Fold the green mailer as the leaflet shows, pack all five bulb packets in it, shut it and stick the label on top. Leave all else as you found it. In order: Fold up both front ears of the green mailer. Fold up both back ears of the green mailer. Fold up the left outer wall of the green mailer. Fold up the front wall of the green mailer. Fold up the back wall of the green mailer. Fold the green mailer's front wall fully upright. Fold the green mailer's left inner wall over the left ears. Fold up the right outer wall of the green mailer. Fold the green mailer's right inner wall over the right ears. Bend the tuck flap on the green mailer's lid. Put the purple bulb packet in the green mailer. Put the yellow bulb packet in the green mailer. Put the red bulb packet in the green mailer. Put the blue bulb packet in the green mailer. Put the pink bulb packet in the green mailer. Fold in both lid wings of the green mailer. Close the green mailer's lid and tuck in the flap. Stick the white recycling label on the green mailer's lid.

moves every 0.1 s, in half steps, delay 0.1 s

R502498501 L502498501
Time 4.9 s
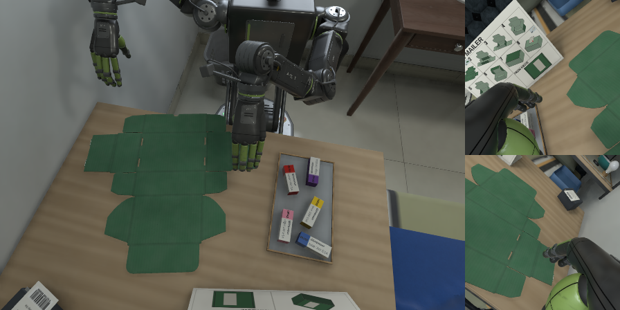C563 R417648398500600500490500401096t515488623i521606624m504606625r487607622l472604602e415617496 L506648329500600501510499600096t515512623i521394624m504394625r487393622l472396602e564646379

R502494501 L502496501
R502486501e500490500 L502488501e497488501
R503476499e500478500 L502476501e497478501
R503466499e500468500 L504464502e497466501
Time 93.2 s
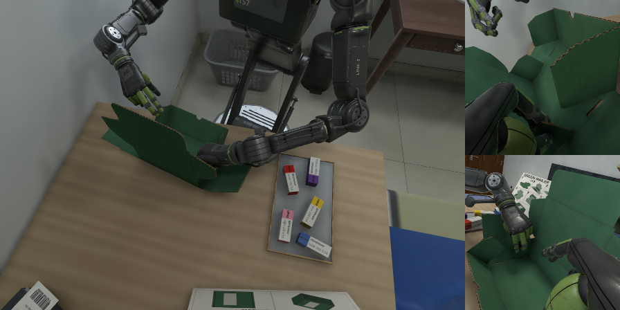C563 R441664380551583477517465408096t515487623i524605624m506606625r490540566l479539560e424655483 L481691333468592477585517450000t513463623i524452625m506451624r490457556l478459551e584652358

R492504521499528475500
R493504519497528474500
R496506518497526474500
R497508514499526475500
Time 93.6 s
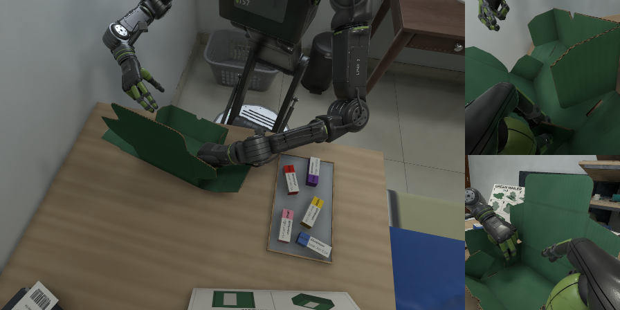C563 R440665384559573466494462408096t515487623i524605624m506606625r490540566l479539560e429657491 L481691333468592477585517450000t513463623i524452625m506451624r490457556l478459551e584652358

R498508513499528475500
R497514514496522476500
R496524518492514476500
R500542513486502475500
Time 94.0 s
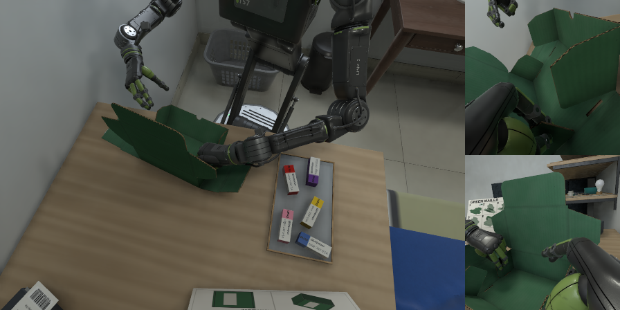C563 R440667387565561454471463412096t515487623i524605624m506606625r490540566l479539560e438660499 L481691333468592477585517450000t513463623i524452625m506451624r490457556l478459551e584652358

R506562505480492477500
R511568496477488479500
R515564487478488482500
R519546476485490486500
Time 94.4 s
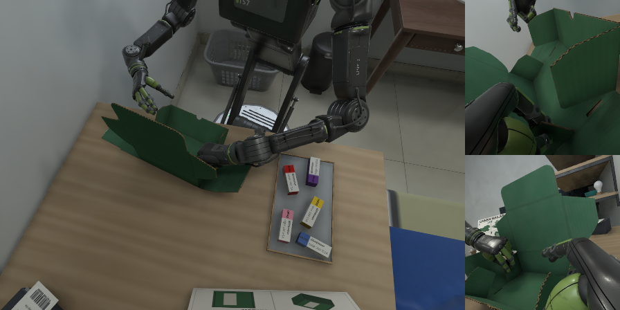C563 R442678388576541449469455416096t515487623i524605624m506606625r490540566l479539560e451668496 L481691333468592477585517450000t513463623i524452625m506451624r490457556l478459551e584652358

R520524465494492490500
R512506462497494492500
R503500462500496491500
R494496463501496489500
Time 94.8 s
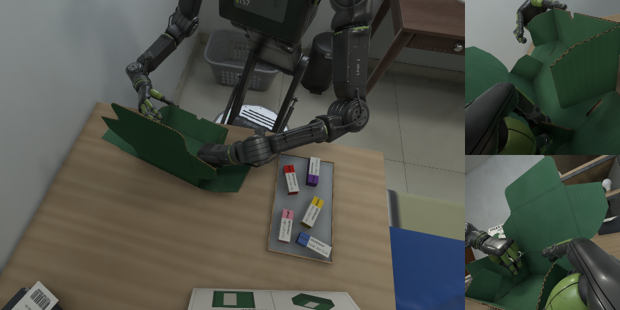C563 R445683381582531452469453417096t515487623i524605624m506606625r490540566l479539560e454673484 L481691333468592477585517450000t513463623i524452625m506451624r490457556l478459551e584652358

R486494464501494489500
R485494468502494487500t500502501
R485496468503494486500
R486498471504494484500
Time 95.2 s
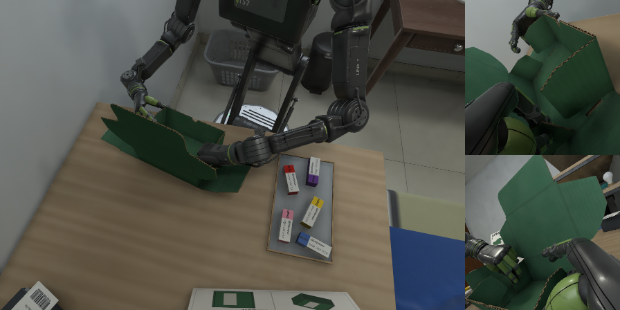C563 R442681374587523456468457415096t516486622i524605624m506606625r490540566l479539560e450673475 L481691333468592477585517450000t513463623i524452625m506451624r490457556l478459551e584652358

R487500471505496485500
R491502473508496484500t498504501
R490502475508496484500
R494502481506496487500
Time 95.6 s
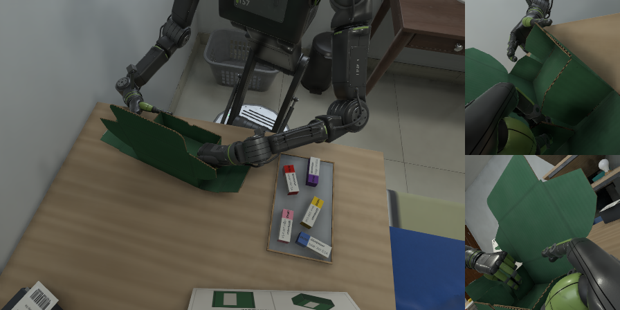C563 R440681370590515459467464413096t516486622i524605624m506606625r490540566l479539560e447672470 L481691333468592477585517450000t513463623i524452625m506451624r490457556l478459551e584652358

R498500490t498505502
Rt498505502
hold
Rt498504501
R498500495502500501500
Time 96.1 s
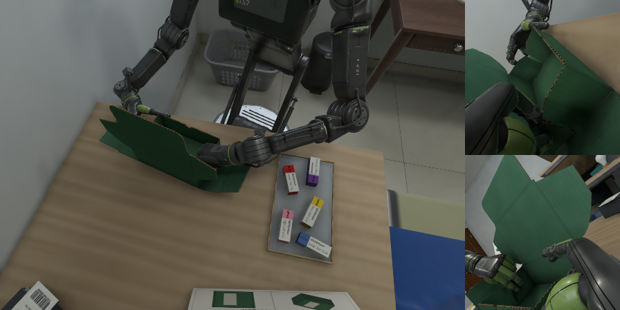C563 R439681368591512461467467412096t515488623i524605624m506606625r490540566l479539560e446671466 L481691333468592477585517450000t513463623i524452625m506451624r490457556l478459551e584652358

R494502490503500499500
R493502487506498496500
R497504492510498494500
R500506496513500493500
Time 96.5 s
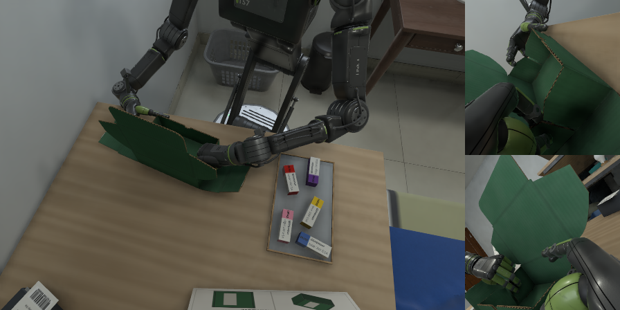C563 R438681367592512463467471410096t514489623i524605624m506606625r490540566l479539560e444670465 L481691332468592477585517450000t513463623i524451625m506451624r490457556l478459551e584652358

R501506498512500495500t500502500
R501506498512500495500t499501500
R501506498509500496500
R501506498506500496500t499500500
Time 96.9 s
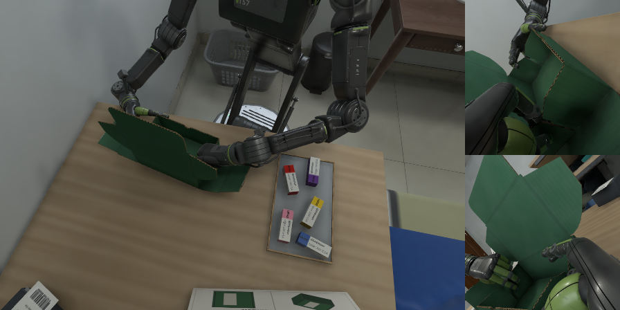C563 R438682367593511464466479408096t515490623i524605624m507606625r490540566l479539560e444670466 L481691332468592477585517450000t513463623i524451625m506451624r490457556l478459551e583652358

Rm498500500
hold
Rm496499500
hold
Rm495499500
R501510498
R501512498
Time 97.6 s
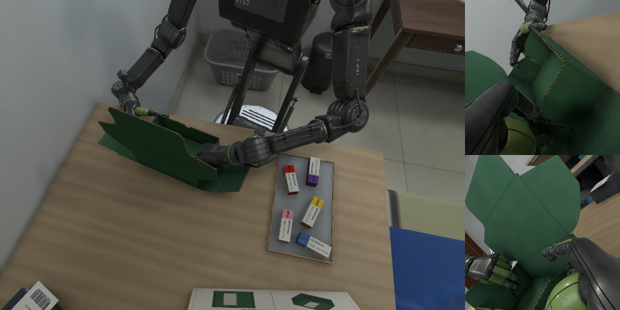C563 R438682367593510464466481408096t515488623i524605624m508606625r490540566l479539560e444670466 L481691332468592477585517450000t513463623i524451625m506451624r490457556l478459551e583652358

R500514500m495499501
hold
R501514498m494499501
Rt499502500
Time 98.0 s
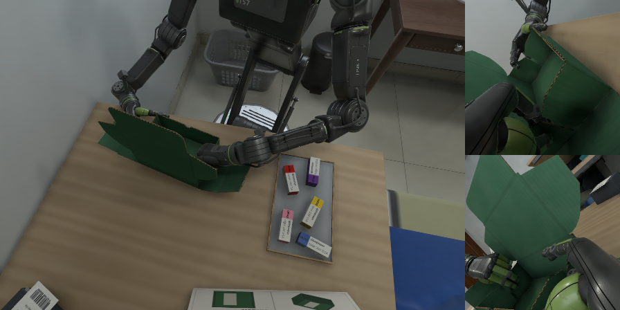C563 R438683367593511464466479408096t515488623i524605624m509608625r490540566l479539560e444670465 L481691332468592477585517450000t513463623i524451625m506451624r490457556l478459551e583652358

Rm493497501
Rm492497500
Rt498503500
Rt498503500m492497500
Rt498503501
R501516498t499503501m492498501
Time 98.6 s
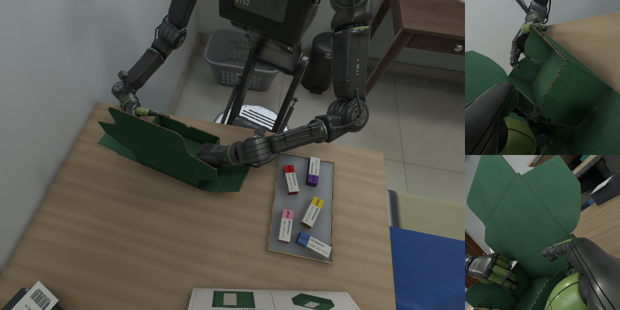C563 R438683367592511463466479408096t515490623i524605624m508606625r490540566l479539560e444670465 L481691332468592477585517450000t513463623i524451625m506451624r490457556l478459551e583652358

hold
Rt498503500m491498501
hold
Rm491497500
Rt498503501
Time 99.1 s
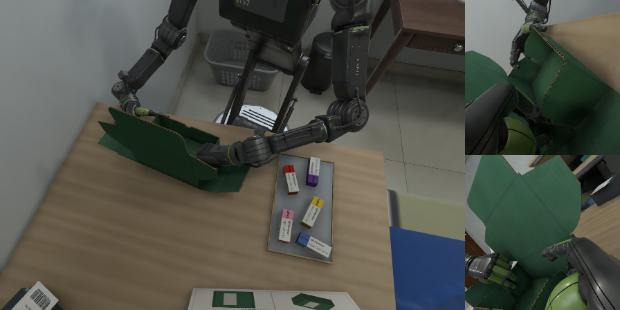C563 R438683367592511463466478408096t515491623i524605624m507606625r490540566l479539560e444670465 L481691332468592477585517450000t513463623i524451625m506451624r490457556l478459551e583652358

Rm491497500
Rt499503501
hold
Rt499503501m491497501
Rt499502500
hold
Rm491497501
Rt499503501
hold
Rm491497500
hold
Rt499503500
Rt499502500
hold
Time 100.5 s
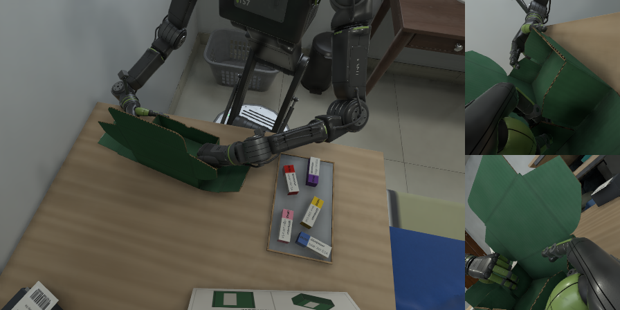C563 R438683367592511463466478409096t515491623i524605624m506606625r490540566l479539560e444670465 L481691332468592477585517450000t513463623i524451625m506451624r490457556l478459551e583652358

Rt500502501
Rm491498500
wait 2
L504518502t504476490i496512494m499510494
Rt499502500 L504514502t501496499i499502499m500502499
Rm490497501 L505510503t500502500i500499500m500498500
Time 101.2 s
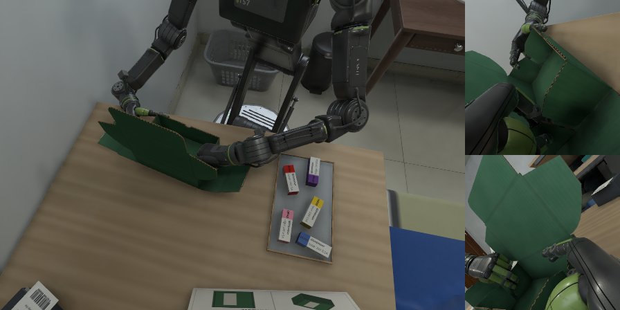C563 R438683367592511463466478408096t515490623i524605624m506606625r490540566l479539560e444670465 L481691332468592477585517450000t513463623i525451625m507451624r490457556l478459551e583652358

L504504504t499501500m498500500
R500516500 L504492502500500500500t500502500i500499500m499498500
L504474500498500504500i499499500
L504456500496498507500t501512500i498484499m500486500r500502502l500501502
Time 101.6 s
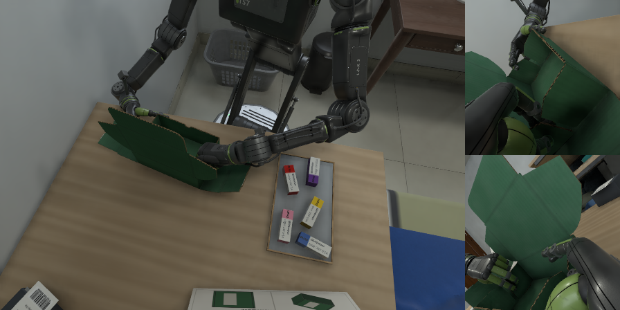C563 R438683367592511463466478408096t515491623i524605624m506606626r490540566l479539560e444670465 L482689333468592477585517450003t513465623i525447626m506447625r490457556l478459551e585651357

Rm491498500 L506446501495498511500t502507501i499485499m500488500r500501504l501503503
L512442499494498513500t502517501i499478499m500479500l501502505
L521446497499496511500t501504501i500493500m500493501r500501506
L544454493514494507500t501510500i500491500m500489500r500501505
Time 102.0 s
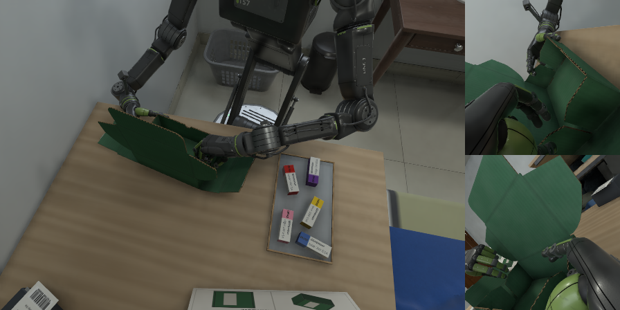C563 R438683367592511463466478408096t515491623i524605624m506606625r490540566l479539560e444670465 L484677333461588473584522451036t515479624i524427625m506429625r490459561l479461555e591649357

L565460485529492505500t500503500i500497500m500496500r500501505l500500502
L578466483534492503500t500504500i500495500m500494500r500500502l500500502
L582468483537492503500t500502500r500500502
L582470483537492503500l500500502
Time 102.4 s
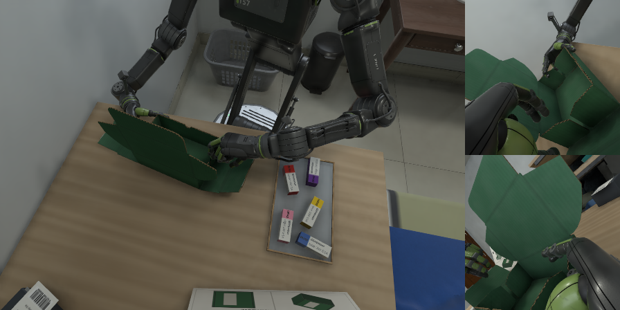C563 R438683366592511463466478408096t515491622i524605624m506606625r490540566l479539560e444670465 L498670331459591488586533461044t515483624i524424625m506424625r490460565l478461558e600646358

L580472482534490503500t501500500i500501500m500501500
L576482482530490506500t500499500i500501500
L572494480526488511500t500495500i500504500m500505500
L567510477518484518500t500490499i500504500m500504499r500500499l501500500e555498538
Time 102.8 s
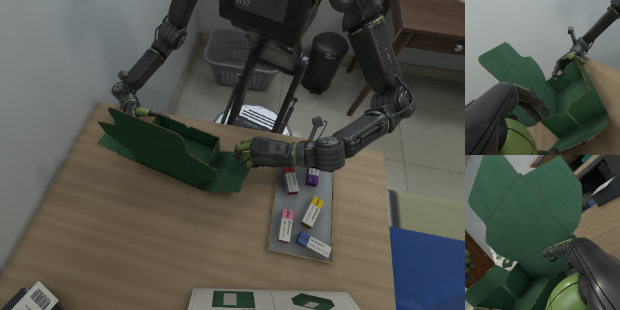C563 R438683367592511463466478408096t515491622i524605624m506607625r490540566l479539560e444670465 L515665328455589507586545477044t515483624i524424625m506424625r490460566l478461559e612643361

L562522479511480523500t500496500i500504500m500504500r500501500
Rm491497500 L549534482506480523500i500501500m500501500r500500499
L534542486503484521500t501489498i499507499m500507499r500500499l500500499
L513552493502492514500t500499500i500502500m500502500r500499500l500500501
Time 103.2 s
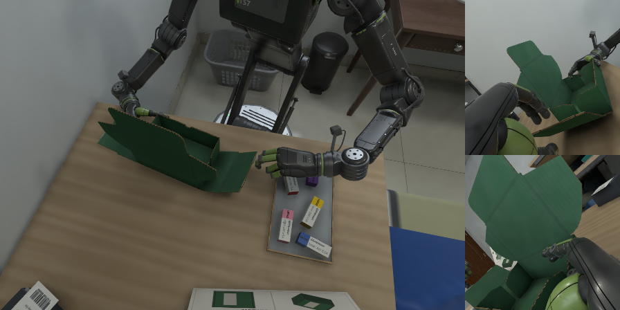C563 R438683367592511463466478408096t515491622i524605624m506606625r490540566l479539560e444670465 L528671324439579505578562493032t515476624i523429625m506429625r490460565l479461559e622646373

Rt500501500 L498558499502498510500t501491498i500505499m500505499r500500499l500500499
L490562502501500507500t499505501i501498501m500498501r500500501l500500501
L490558502499500506500
Rm492498500 L493536501
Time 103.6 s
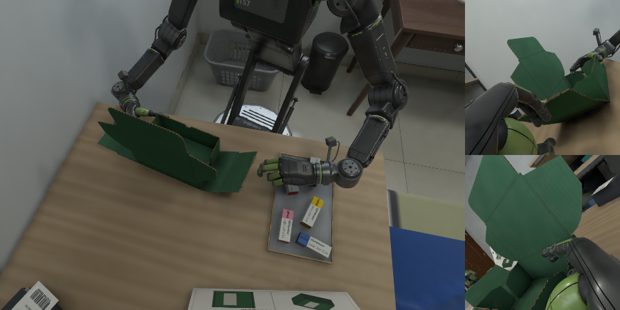C563 R438683367592511463467478408096t515491622i524605624m506606625r490540566l479539560e444670465 L527683324433574505574567494028t515474624i524431625m506431625r490460566l478461559e617654378

L496512500
hold
hold
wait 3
L496500500
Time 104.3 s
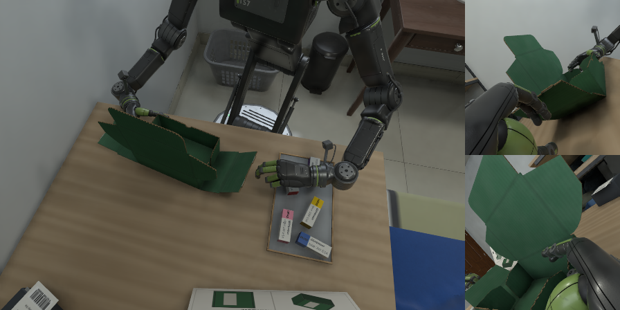C563 R438683367592511464467478408096t515491622i524605624m506606625r490540566l479539560e444670465 L527685324433574504574567494031t515476624i524430626m506430625r490460566l478461560e616655378

Rm492498501 L485498504
L472496511t500504500i500496500m500496500
L469498514501502498500e494500495
L467498513500506496500t500506500i500495500m500495500e491496487
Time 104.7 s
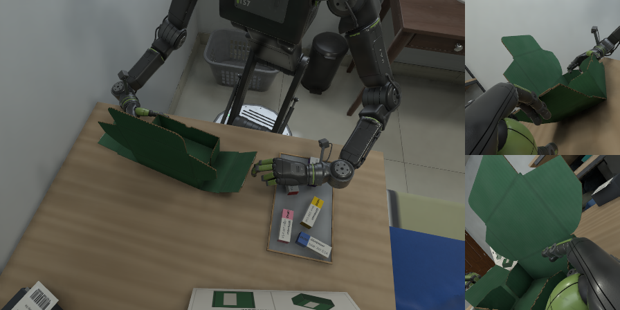C563 R438683367592511463467478408096t515491622i524605624m506607625r490540566l479539560e444670465 L523684326433574505574567494034t515477624i524428626m506428625r490460566l478461560e616656378

L467486513499510488500t500507500i500494500m500494500e491486473
L465472512498514481500e494474459
L463464511496516476500t500508500i500492500m500492500
L460464514495516471500t500505500i500496500m500496500
